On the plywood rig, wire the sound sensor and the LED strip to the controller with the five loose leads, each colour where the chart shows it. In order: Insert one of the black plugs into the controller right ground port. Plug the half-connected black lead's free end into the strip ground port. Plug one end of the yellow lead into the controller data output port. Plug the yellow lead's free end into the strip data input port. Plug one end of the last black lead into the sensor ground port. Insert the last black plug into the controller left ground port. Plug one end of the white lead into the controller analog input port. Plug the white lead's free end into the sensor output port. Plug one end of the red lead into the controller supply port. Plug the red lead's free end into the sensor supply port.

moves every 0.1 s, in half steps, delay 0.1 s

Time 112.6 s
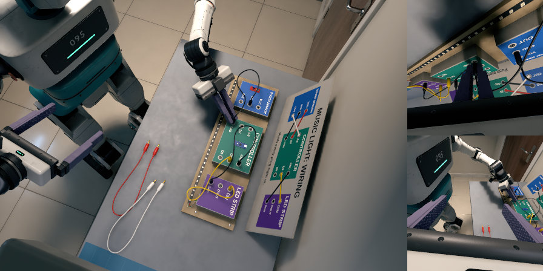C570 R423681326543549576586504449128e339698279 L525753356546569444578500563010e501719468

L497540506
hold
L497524506507500504500
L497514503506500503500
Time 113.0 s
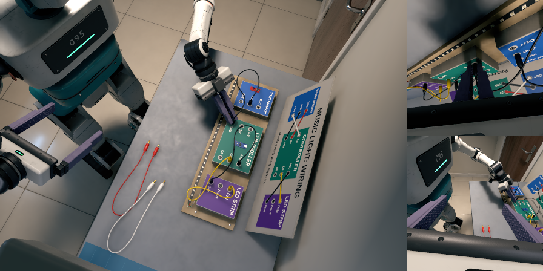C570 R423681326543549576586504449128e339698279 L525754356546568443578500563010e501720468

L497512503
hold
hold
L499502501503500503500
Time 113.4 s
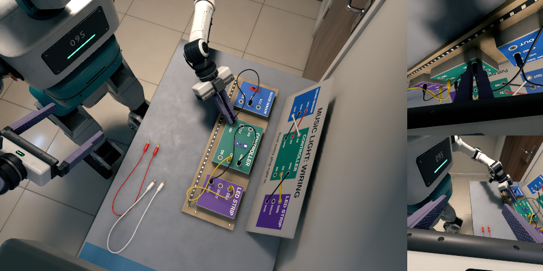C570 R423681326543549576586504449128e339699279 L525754356546569444578500563010e501720468

L499496501501500501500
L499494501
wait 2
L499498501
L499500501500500500513
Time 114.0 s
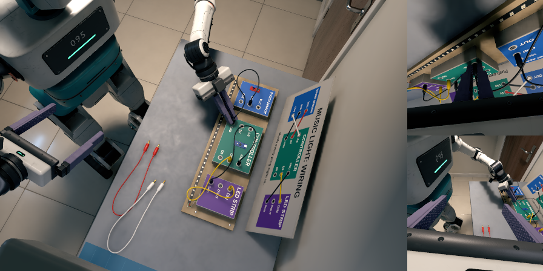C570 R424681326543549576586504449128e339699279 L525754356545569444578500563010e501719468

hold
hold
hold
hold
hold
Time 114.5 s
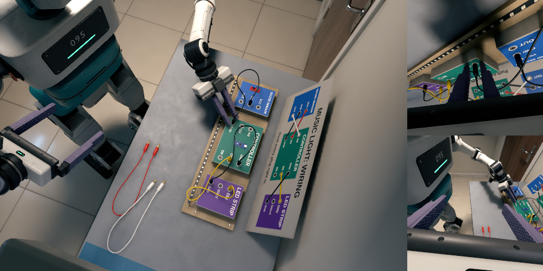C570 R423681326543549576586504449128e339698279 L525754356545569444578500563023e501719468

hold
hold
R509508495 L496490507
R519520488499500501500 L490474515
R533538480494500503500 L482452531499498501500
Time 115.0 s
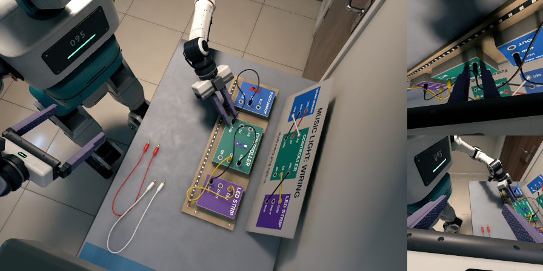C570 R425682325543549576586504449128e339699279 L524752357545570444578500563023e501719468

R548556472490500504460 L476430547498498504500
R559574466489502505460 L477418563495496518500
R565584461489502505460 L482414572490494536500
R565590461487502504500 L491414575489492546500
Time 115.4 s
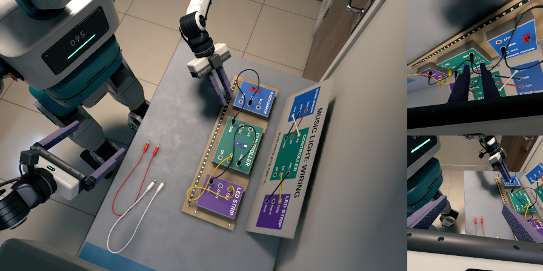C570 R436696318541555572585503448128e347703278 L520737369540572443576509565023e502709477

R563594462487502504460 L501420576489490552500
R559596464489502505460 L510426578490488556500
R556598466489502505460 L517432577491488558500
R552602468487504504460 L523440577491488561500
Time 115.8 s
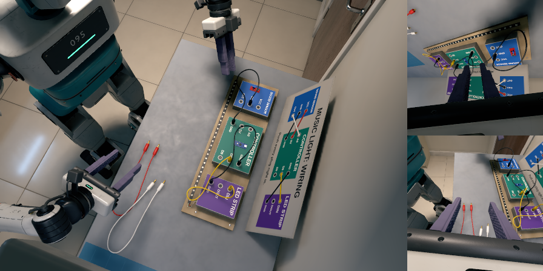C570 R449717310539562567585502448053e357709279 L521720386514579440560541569023e495689495

R550604469487504504476 L523452577494486561500
R545604472487502504500 L519466570497488555500
R539606474487502504500 L514478558497490547500
R529600481490502504500 L509488544499494531500
